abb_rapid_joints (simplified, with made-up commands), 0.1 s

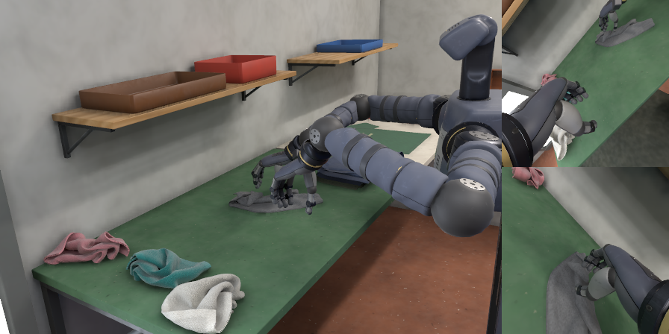R joints 87 35 -97 101 34 -68 81, 641 -113 75, 25 -1 -97, 97 -1 25, 39, tips 15 20 124, 21 74 125, 4 74 125, -13 74 122, -28 76 109. L joints 101 80 -85 121 96 -66 7, 460 289 193, 0 0 -100, -82 58 0, 52, tips 15 -13 124, 21 -80 125, 4 -80 125, -13 -81 122, -27 -83 109. Torso joints 605. Base. Camera 271 1321 647, 27 -91 -32, -96 -26 -5
T_ROB_R: MoveAbsJ [86.7,35.0,-96.8,101.1,34.2,-67.6,81.4], v10, fine, tool0;
T_ROB_R: g_MoveTo 38.6;
T_ROB_R: Set_thumb [15.1,20.2,124.4];
T_ROB_R: Set_index [21.5,73.8,124.9];
T_ROB_R: Set_middle [4.0,73.8,124.9];
T_ROB_R: Set_ring [-12.6,74.3,121.7];
T_ROB_R: Set_little [-27.9,76.0,108.9];
T_ROB_L: MoveAbsJ [100.5,80.4,-84.7,120.6,95.7,-65.6,6.6], v10, fine, tool0;
T_ROB_L: g_MoveTo 51.6;
T_ROB_L: Set_thumb [14.7,-13.3,124.0];
T_ROB_L: Set_index [21.4,-79.9,125.0];
T_ROB_L: Set_middle [3.9,-80.0,125.0];
T_ROB_L: Set_ring [-12.6,-81.0,121.6];
T_ROB_L: Set_little [-27.1,-83.1,109.2];
Set_torso [604.9];
Set_base [0.0,0.0,0.0];

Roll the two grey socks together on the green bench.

T_ROB_R: MoveAbsJ [90.4,39.6,-98.1,103.5,43.8,-61.7,72.3], v200, fine, tool0;
T_ROB_R: g_MoveTo 43.6;
T_ROB_R: Set_thumb [15.2,17.4,124.4];
T_ROB_R: Set_index [21.5,75.5,124.9];
T_ROB_R: Set_middle [4.0,76.8,124.9];
T_ROB_R: Set_ring [-12.6,77.3,121.7];
T_ROB_R: Set_little [-27.9,79.6,108.9];
T_ROB_L: MoveAbsJ [100.8,80.2,-84.4,120.5,95.9,-66.1,6.6], v20, fine, tool0;
T_ROB_L: g_MoveTo 51.9;
T_ROB_L: Set_thumb [14.8,-13.5,124.0];
T_ROB_L: Set_index [21.3,-79.6,125.0];
T_ROB_L: Set_middle [3.9,-79.2,125.0];
T_ROB_L: Set_ring [-12.6,-81.1,121.6];
T_ROB_L: Set_little [-27.0,-83.1,109.2];
Set_torso [601.8];
